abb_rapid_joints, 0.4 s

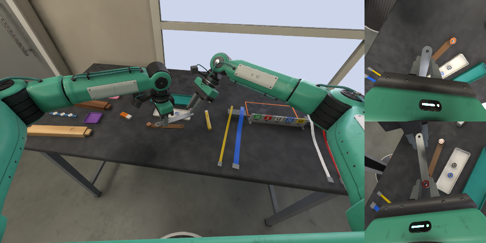R joints 80 30 -82 79 -65 78 -69, 633 -58 112, -26 53 -81, 91 42 -1, 21. L joints 87 26 -90 98 86 -88 6, 579 59 92, 0 0 -100, 91 41 0, 24. Torso joints 624. Camera 137 -3 564, 68 -2 -73, -3 -100 0
T_ROB_R: MoveAbsJ [80.5,29.9,-82.2,79.2,-65.2,77.9,-69.4], vmax, fine, tool0;
T_ROB_R: g_MoveTo 20.7;
T_ROB_L: MoveAbsJ [86.8,25.8,-90.4,97.7,86.5,-88.2,6.5], vmax, fine, tool0;
T_ROB_L: g_MoveTo 24.3;
Set_torso [623.7];

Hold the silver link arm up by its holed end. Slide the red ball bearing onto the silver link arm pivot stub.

T_ROB_R: MoveAbsJ [80.5,29.8,-82.3,79.3,-65.4,77.9,-69.3], vmax, fine, tool0;
T_ROB_R: g_MoveTo 0.4;
T_ROB_L: MoveAbsJ [86.8,25.8,-90.3,97.7,86.5,-88.2,6.5], vmax, fine, tool0;
T_ROB_L: g_MoveTo 0.2;
